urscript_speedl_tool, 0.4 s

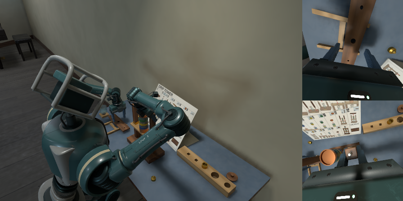R -6 641 881, 40 87 29, 60 0 -80, 26. L -256 856 1188, -1 100 0, 80 1 60, 76. Base. Camera 924, -1 51 86, 100 3 0

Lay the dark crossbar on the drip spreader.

speedl(in_tool([-0.010, 0.000, 0.018, 0.03, 0.00, -0.06]), a=5) # right
rq_move(254) # right
speedl(in_tool([0.002, -0.005, 0.058, 0.00, 0.00, 0.00]), a=5) # left
rq_move(80) # left
set_base([0.000, 0.000, 0.000])
